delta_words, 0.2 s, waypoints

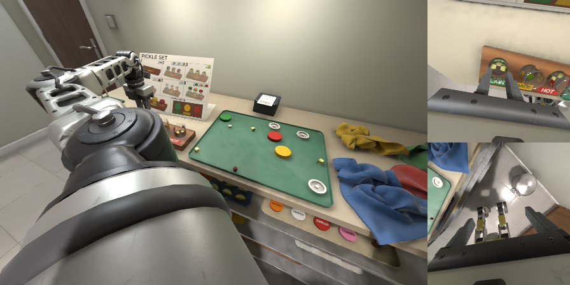R 367 124 -69, 0 100 0, 46 0 -89, 110. L -308 346 597, 0 100 0, 90 0 -43, 30. Base. Head 63 42. Camera 439, 0 66 75, 100 0 0

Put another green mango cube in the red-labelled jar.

R away 1 L right 55 up 6 near 2 ccw 1 open 4 B500500500 E495499
